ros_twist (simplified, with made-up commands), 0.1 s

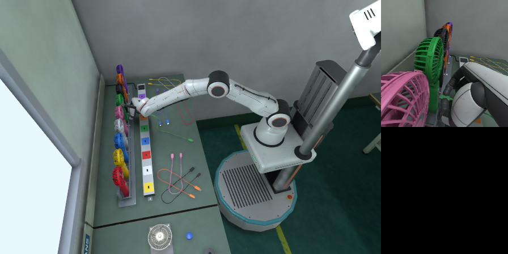R 822 -399 62, 50 -13 -86, -20 -98 3, 0, tips 23 54 154, 26 81 156, 9 64 89, -14 61 79, -31 59 72. Base. Camera 675 661 1137, -15 -62 -77, -97 24 -1

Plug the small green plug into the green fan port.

twist: {linear: {x: -0.004, y: -0.002, z: -0.004}, angular: {x: 0.00, y: 0.00, z: 0.00}}
gripper: {position: 0.000}
thumb: {thumb_x: 0.000, thumb_y: 0.000, thumb_z: 0.000}
index: {index_x: 0.000, index_y: 0.000, index_z: 0.000}
middle: {middle_x: 0.000, middle_y: 0.000, middle_z: 0.000}
ring: {ring_x: 0.000, ring_y: 0.000, ring_z: 0.000}
little: {little_x: 0.000, little_y: 0.000, little_z: 0.000}
cmd_vel: {linear: {x: 0.000, y: 0.000}, angular: {z: 0.00}}
